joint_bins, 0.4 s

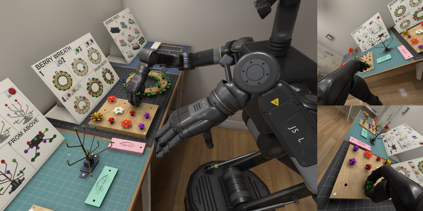R joints 62 38 -44 100 68 -77 -6, 542 -137 42, 0 0 -100, 63 78 0, 10, tips 15 33 124, 24 59 125, 6 57 125, -10 40 64, -21 39 58. L joints 101 77 -50 122 87 -100 43, 401 338 271, 0 0 -100, -100 0 0, 96, tips 15 12 123, 21 -106 124, 4 -106 125, -13 -107 122, -28 -104 102. Torso joints 196. Base. Camera 480 663 633, -4 -80 -61, -100 4 2

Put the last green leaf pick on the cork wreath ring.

141 129 133 129 136 115 133 0 129 129 127 128 127 128 128 127 127 128 128 126 128 129 126 128 128 128 128 128 128 128 255 128 128 128 128 128 128 128 128 128 128 128 128 128 128 128 128 128 128 128
